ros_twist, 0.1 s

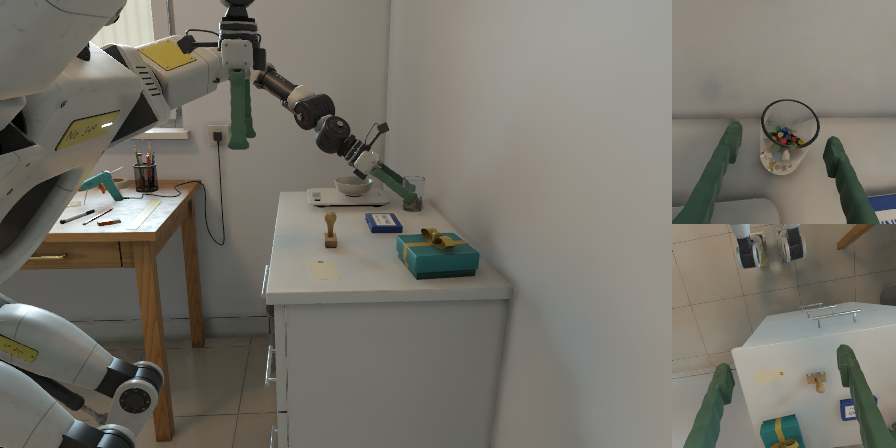R 434 11 1074, -1 0 -100, 0 100 0, 124. L 823 338 888, 80 -17 -57, -20 -98 0, 100. Camera 534 -879 1190, 8 95 -30, 100 -8 1

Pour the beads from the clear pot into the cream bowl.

right_twist: {linear: {x: 0.000, y: 0.000, z: 0.000}, angular: {x: 0.00, y: 0.00, z: 0.00}}
right_gripper: {position: 0.124}
left_twist: {linear: {x: 0.038, y: -0.005, z: -0.026}, angular: {x: 0.00, y: 0.02, z: -0.01}}
left_gripper: {position: 0.100}
